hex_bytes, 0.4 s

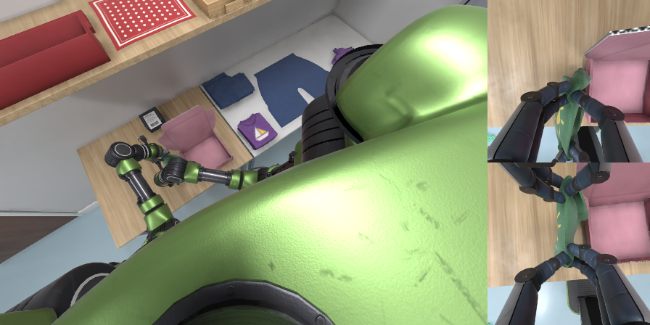R -351 768 195, -24 91 35, 83 0 56, 0, tips 0 -7 144, 12 6 148, -12 7 148. L -411 767 282, -12 98 17, 87 2 49, 0, tips 0 11 146, 12 -5 147, -12 -3 148. Base. Camera 1770, 0 95 31, 100 0 0

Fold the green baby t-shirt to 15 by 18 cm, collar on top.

7DE8AC84785085C822FFF8008008008008008008008008007F48AD84486384F814FFF800800800800800800800800800800800800
